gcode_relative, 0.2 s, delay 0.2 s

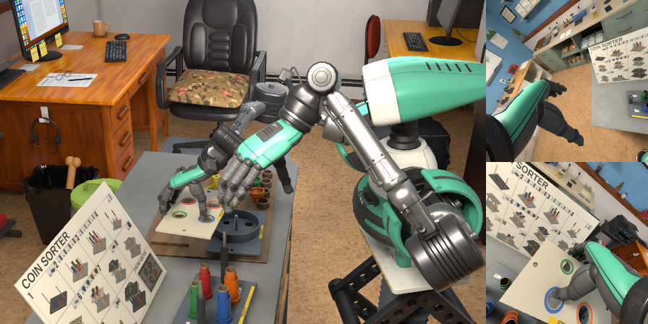R 548 -25 224, 2 8 -100, 95 -31 -1, 80, tips 16 2 125, 20 97 125, 4 96 125, -13 96 122, -28 90 109. L 425 331 481, 0 -1 -100, -96 -26 0, 96, tips 15 12 123, 21 -106 124, 4 -106 125, -13 -107 122, -28 -104 102. Base. Camera 548 1185 977, -10 -89 -45, -99 11 1

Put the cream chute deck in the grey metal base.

T1 G91 G1 X-10.4 Y42.6 Z1.9 A-0.4 B-0.4 C-1.1 S65.1
